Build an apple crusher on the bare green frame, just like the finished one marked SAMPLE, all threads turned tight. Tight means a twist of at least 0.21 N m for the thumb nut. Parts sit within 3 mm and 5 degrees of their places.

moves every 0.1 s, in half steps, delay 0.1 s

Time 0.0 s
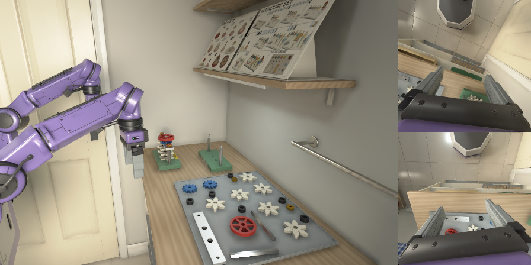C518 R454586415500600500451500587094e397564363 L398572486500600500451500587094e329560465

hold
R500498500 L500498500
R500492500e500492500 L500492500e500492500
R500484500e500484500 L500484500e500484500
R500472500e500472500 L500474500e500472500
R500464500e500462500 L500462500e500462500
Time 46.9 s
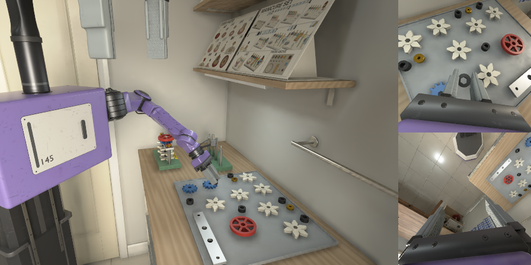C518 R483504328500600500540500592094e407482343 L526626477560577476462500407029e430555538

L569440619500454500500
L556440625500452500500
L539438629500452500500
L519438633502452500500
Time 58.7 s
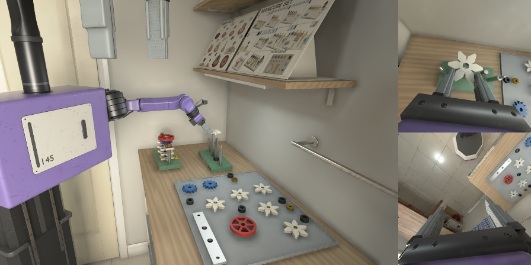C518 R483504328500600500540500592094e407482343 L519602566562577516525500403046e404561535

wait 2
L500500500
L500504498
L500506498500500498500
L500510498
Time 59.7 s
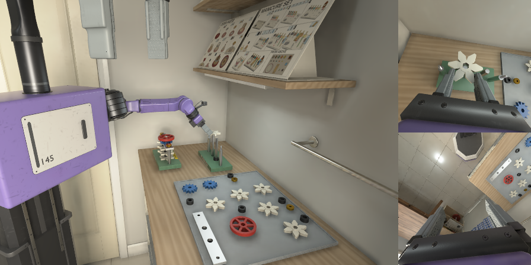C518 R483504328500600500540500592094e407482343 L519604566563576516525499403046e404562535

L498508500
hold
hold
hold
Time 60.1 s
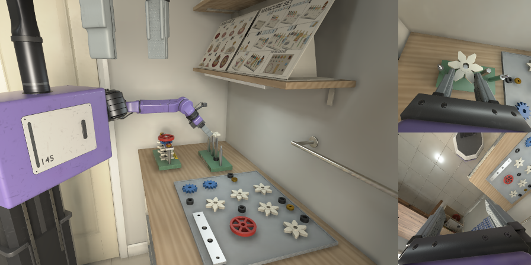C518 R483504328500600500540500592094e407482343 L519606566563576516525499403046e404562535

L500526498
L500554500
L500588500
L500606502
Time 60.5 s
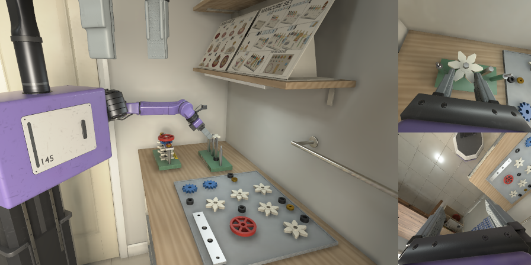C518 R483504328500600500540500592094e407482343 L519613566563576516525500403046e404564534

L500614500
L500612500
L498596498
L498574498
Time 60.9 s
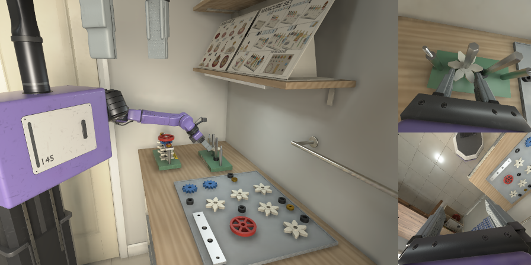C518 R483504328500600500540500592094e407482343 L519631566563576515525499403046e407571533

L498546498
L498524500502500500510
hold
hold
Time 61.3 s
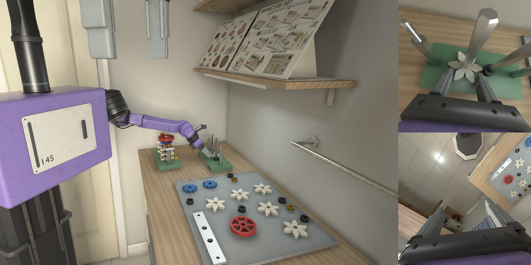C518 R483504328500600500540500592094e407482343 L519637566563576516525500403056e407573532

hold
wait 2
L500470500
L500438500
L500398500
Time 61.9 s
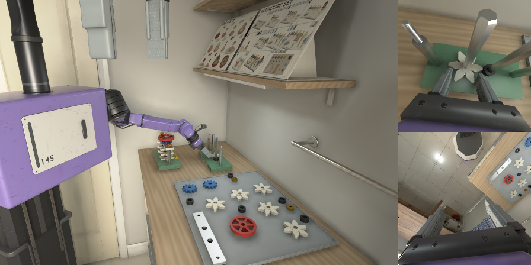C518 R483504328500600500540500592094e407482343 L519633566563576516525500403056e407571533

L500374498
L502358498
L510356497
L539372492
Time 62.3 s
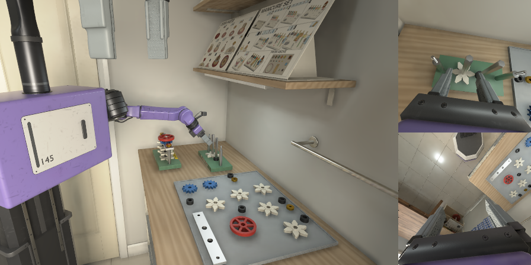C518 R483504328500600500540500592094e407482343 L519612566563576516525500403056e404564534

L570396486
L597430477502498498500
L607460466504496496497
L599490441507496495500
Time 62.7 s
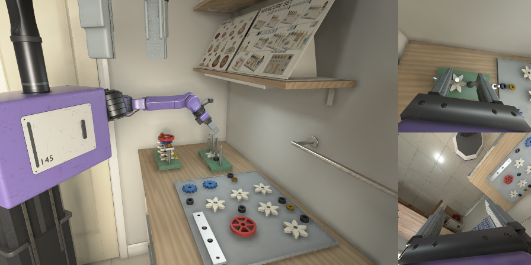C518 R483504328500600500540500592094e407482343 L532598563563576517525501403053e415559538

L583512413507496495493
L559532388
L539546374504502496493
L524556366502508498500
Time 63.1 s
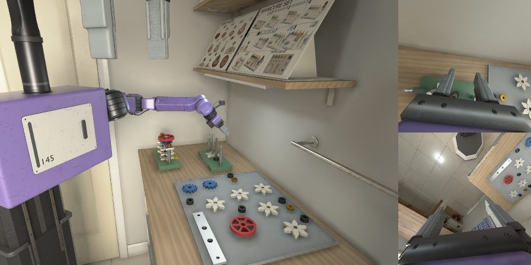C518 R483504328500600500540500592094e407482343 L544602547564574520527503404039e425558538

L514564365500512500500
L509572366496516504500
L507584374493520505500
L503596392493522505500
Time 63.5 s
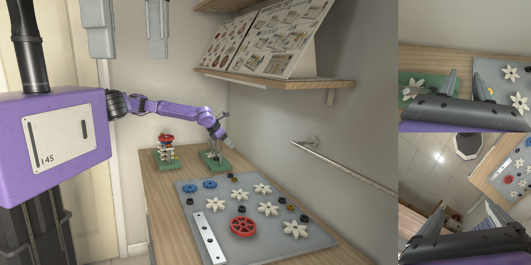C518 R483504328500600500540500592094e407482343 L546613525565575515520503402039e430558538

L500604411493520505497e545492495
L497594441496514504500
L496576465
L498546484
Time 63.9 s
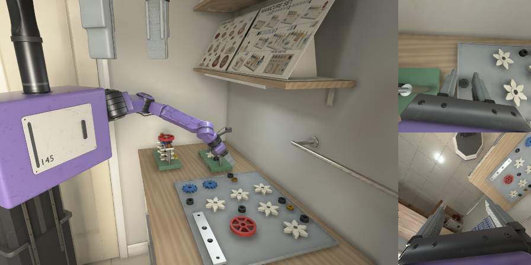C518 R483504328500600500540500592094e407482343 L546629513564576507511501401036e437557537

L499522494498502500500
hold
hold
hold
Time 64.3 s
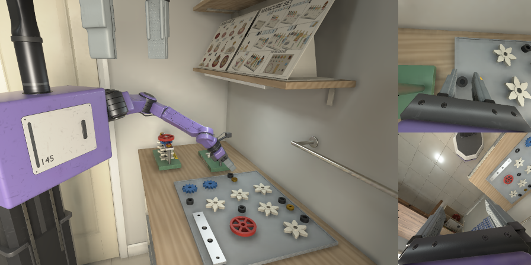C518 R483504328500600500540500592094e407482343 L546631512564576506510500400036e438557537

hold
L500502500
L500508500
L498512500
L498514500
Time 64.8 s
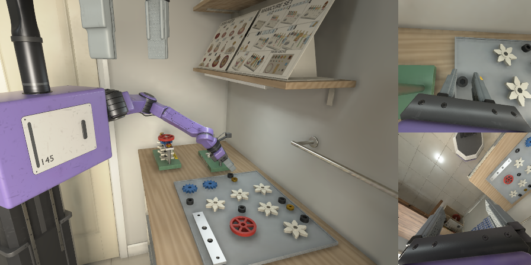C518 R483504328500600500540500592094e407482343 L546632513564576506510500400036e439557537

L498514500
L500514498
L500514498
L500514498
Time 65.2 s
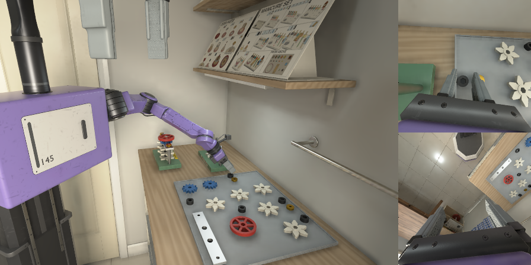C518 R483504328500600500540500592094e407482343 L546635512564576506510500400036e440557536

L500516500
L500514500
L500514500
L500516500
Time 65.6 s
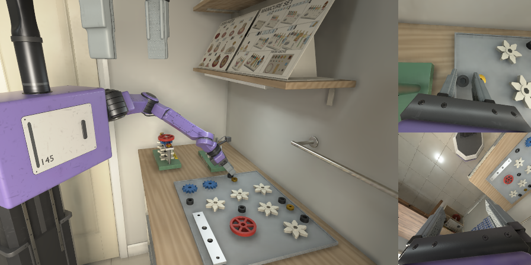C518 R483504328500600500540500592094e407482343 L546637512564576506510500400036e441557536

L500516500
L500516500
L500512500
L500508500
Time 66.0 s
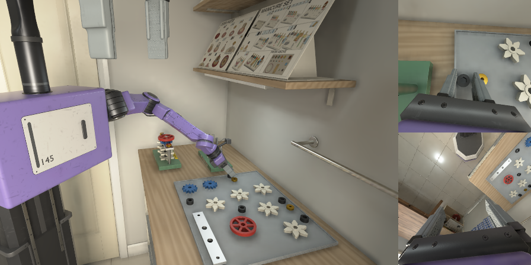C518 R483504328500600500540500592094e407482343 L546640512564576506510500400036e443557536

hold
hold
hold
L500500498500500500464
hold
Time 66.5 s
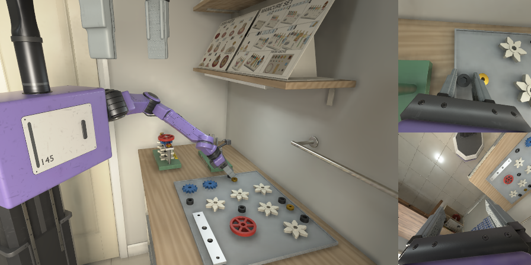C518 R483504328500600500540500592094e407482343 L546640512564576506510500400036e443557536

hold
hold
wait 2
L498472500
L498440504
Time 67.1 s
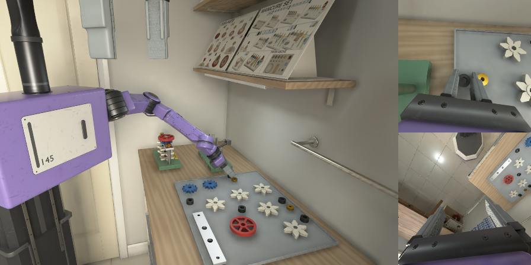C518 R483504328500600500540500592094e407482343 L546640512564576506510500400029e443557536

L494402513
L489380527
L485370545
L479370560
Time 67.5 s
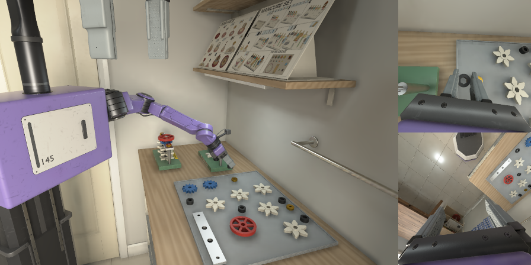C518 R483504328500600500540500592094e407482343 L545623516564576506510500400029e433558538

L478372570
L475374576
L472380581
L470388589
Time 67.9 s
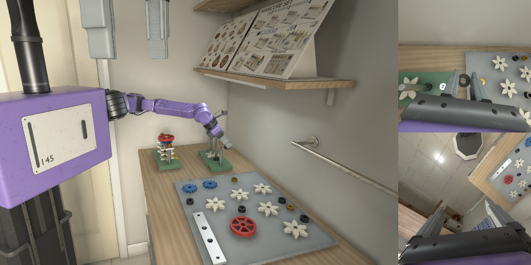C518 R483504328500600500540500592094e407482343 L541602527564576506510500400028e423557538

L466408603
L463430612
L457468624
L457502628
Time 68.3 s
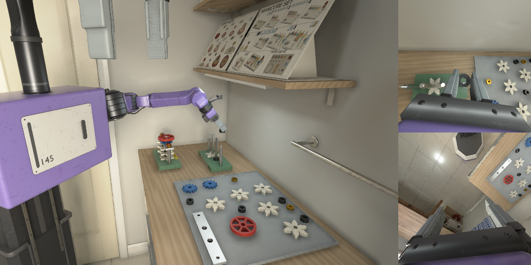C518 R483504328500600500540500592094e407482343 L535589545564577506509500400028e416557538

L458538622
L463560608
L470564583e488512497
L479554560
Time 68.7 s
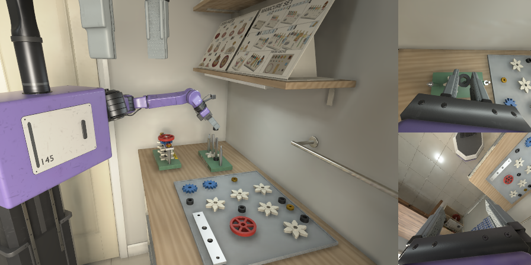C518 R483504328500600500540500592094e407482343 L529597563564577505509499400028e413560537

L488532533
hold
L498504504
L498500500
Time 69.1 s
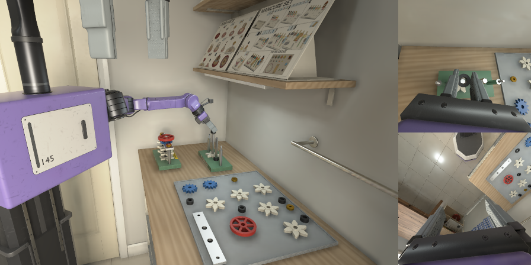C518 R483504328500600500540500592094e407483343 L527601567564576506510500400029e412560537

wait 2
L500502500
L500504500
L500508498500502500500
L500510498
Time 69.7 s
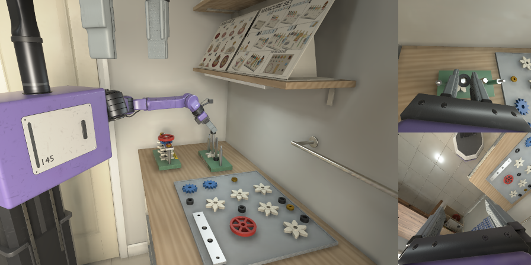C518 R483504328500600500540500592094e407483343 L527601567564576506510500400028e412560537

L500512498
L500512500
L500510500
L500510500
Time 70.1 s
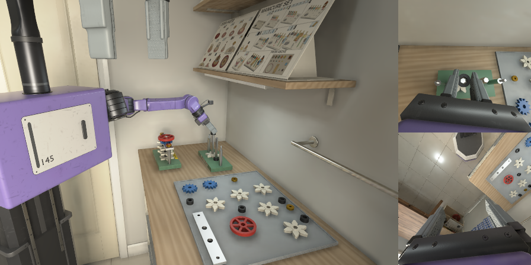C518 R483504328500600500540500592094e407483343 L527603567564576505509500400028e413561537

L500508500
hold
hold
hold
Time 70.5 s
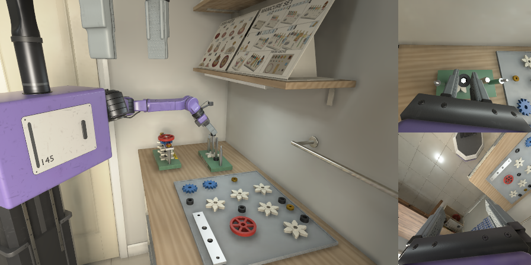C518 R483504328500600500540500592094e407483343 L527605567564576505509500400028e413561537

hold
L500522498
L500548500
L500578500
L500596502
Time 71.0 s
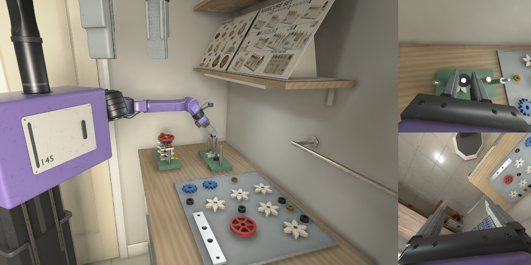C518 R483504328500600500540500592094e407483343 L527609567564576505509500400028e413563536

L500604500
L498602500
L498584500
L498564500
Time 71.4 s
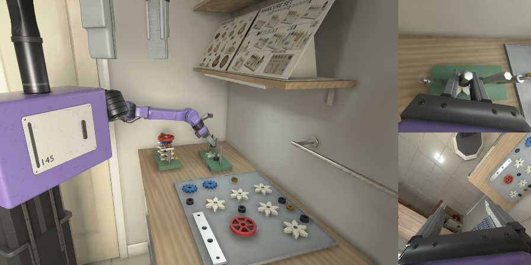C518 R483504328500600500540500592094e407483343 L527626567564577505509500400028e415569535

L500538500
L500520498500500500510
L500508500
hold
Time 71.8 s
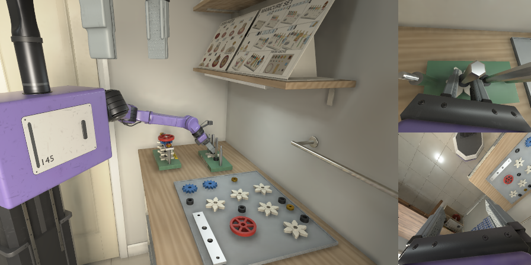C518 R483504328500600500540500592094e407483343 L527632567564576505509500400039e416571535

hold
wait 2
L498470500
L498438500
L498398500
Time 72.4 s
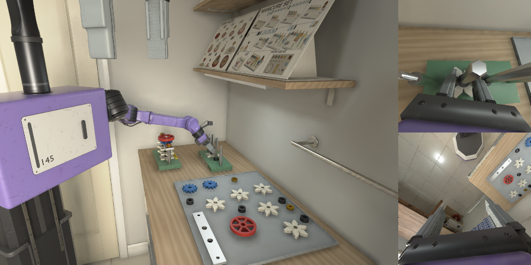C518 R483504328500600500540500592094e407483343 L527631567564576505509500400038e415569535

L500374498
L500358498
L503356494
L506376481500504500500
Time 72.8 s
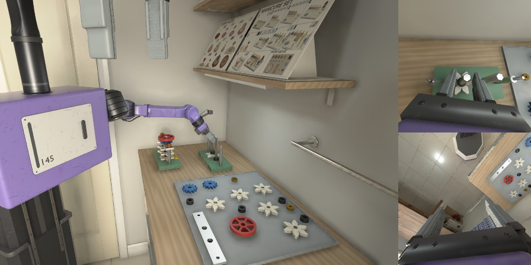C518 R483504328500600500540500592094e407483343 L527611567564576506509500400038e413563536

L515406457500510500500
L525454422500522500500
L535496391500534500500
L539526372500544500500
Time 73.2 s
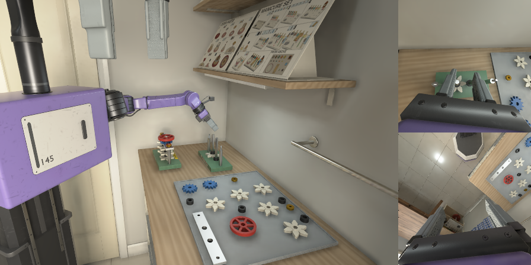C518 R483504328500600500540500592094e407483343 L530596560564576501502500400038e414560537

L540538362500550500504
L535542357500552500500e532504502
L525544356500552500505e534500502
L515544355500552500500
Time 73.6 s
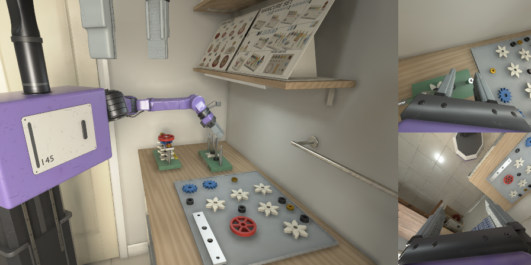C518 R483504328500600500540500592094e407482343 L536602537562577484475500403048e419560538

L503546353498552500505
L491546354498552500500
L476546356498552500504
L464544359500554500500
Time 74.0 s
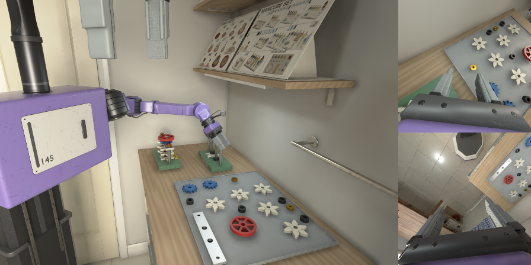C518 R483504328500600500540500592094e407482343 L537610514555577467448500415057e423561538

L452544362500554500500
L443544363500552500500
L439546364500552500500
L441548366500552500500e532494500
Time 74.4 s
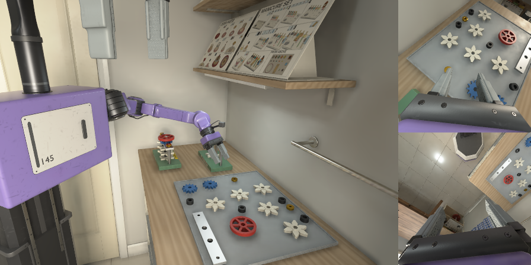C518 R483504328500600500540500592094e407482343 L529617491543577452425500433057e426562537

L445550369498550500500e546486499
L454556374498542502500e565484495
L465558381498532502500
L477552403
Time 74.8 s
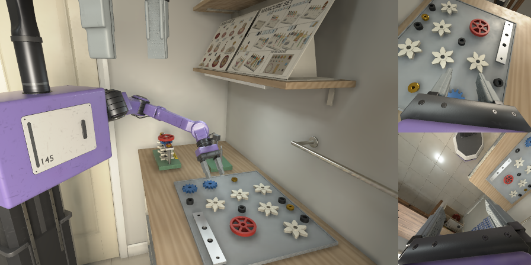C518 R483504328500600500540500592094e407482343 L521626470528577442410500456057e435559537

L486540428500510500500
L493524457
hold
hold
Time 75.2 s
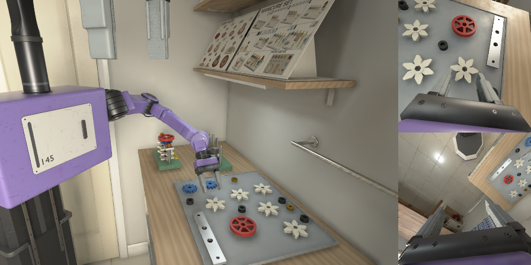C518 R483504328500600500540500592094e407482343 L518632458524577441408500462057e442557536

L500500500
hold
hold
L502520500
L502540502
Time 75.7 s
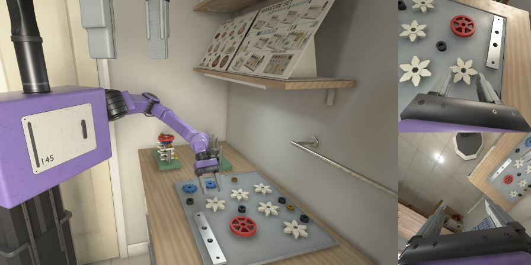C518 R483504328500600500540500592094e407482343 L518633458525577440408500462057e443557536

L502550504
L502546504
L502532502
L500520502
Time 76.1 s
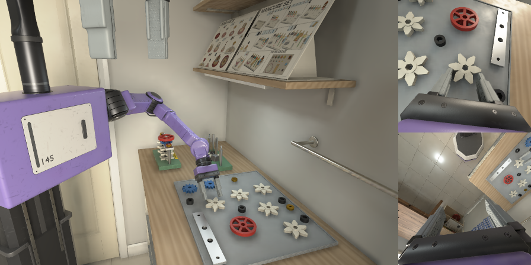C518 R483504328500600500540500592094e407482343 L519640458524577440408500462057e447556534

hold
L498504500500498500500
L500500500
L500500500500498500460
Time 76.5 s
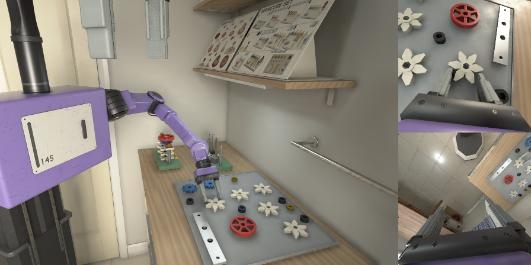C518 R483504328500600500540500592094e407482343 L519642458525576441408500461057e448556534

L500500500500500500460
L500500500500500500490
L500500500500500500490
L500500500500500500490
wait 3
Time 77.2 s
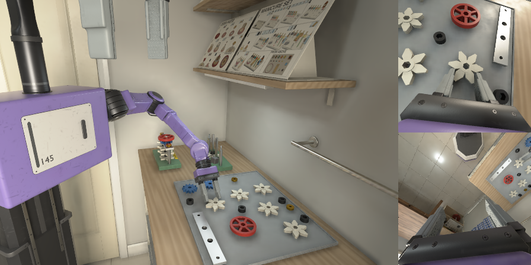C518 R483504328500600500540500592094e407482343 L519642458525576441408500461046e448556534

hold
L500472500
L502444502
L512416521500492500500
L523408545500482500500
L535422564500470500500
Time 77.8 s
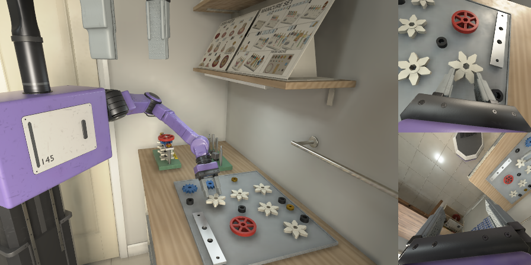C518 R483504328500600500540500592094e407482343 L520633459526576441409500459046e440558536

L542442571500460500500
L546460574500454500500
L546466574500452500500
L542468573500450498500
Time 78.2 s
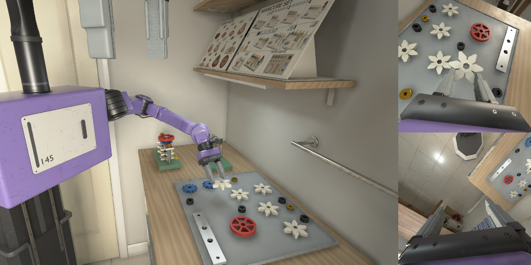C518 R483504328500600500540500592094e407482343 L526623471538577448420500441046e433560537

L538468575500450498500
L533468576500450498500
L531466578500450500500
L525466579500450500500
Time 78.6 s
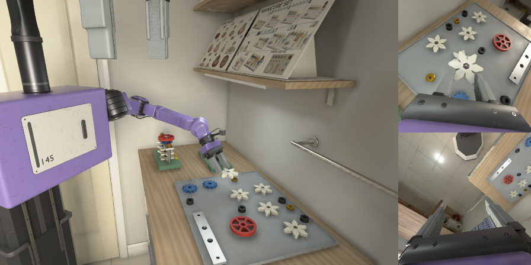C518 R483504328500600500540500592094e407482343 L532618483551576461439500421046e428561537

L519466581500450500500
L511466582502450500500
L505464581500450500500
L497464582500450500500
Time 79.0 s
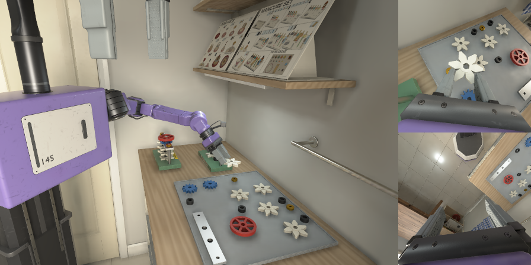C518 R483504328500600500540500592094e407482343 L535613497560576477464500407046e423562537

L490466583500450500500
L483466581502450500500
L479468580502450500500
L473468579502452500500
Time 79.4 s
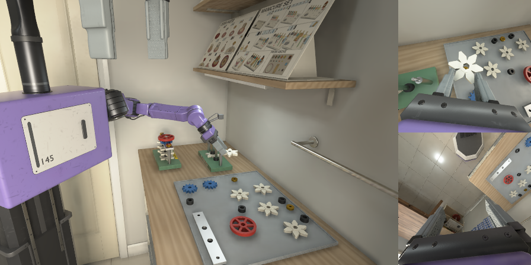C518 R483504328500600500540500592094e407482343 L534607510564576494491500400046e417563537

L471468579500452500500
L469470579500452500500
L469472579500450500500
L470480583500450500500
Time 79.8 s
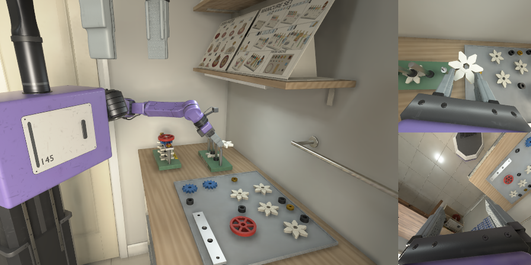C518 R483504328500600500540500592094e407482343 L529602523564576512519500402046e412563536

L474486588500450500500
L477498596500456500500
L482506601502464500500
L487514593502476500500
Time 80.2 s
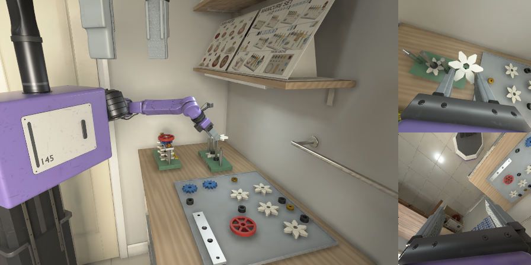C518 R483504328500600500540500592094e407482343 L525600538558576528544499410046e410563536

L493514574
L497512544
hold
hold
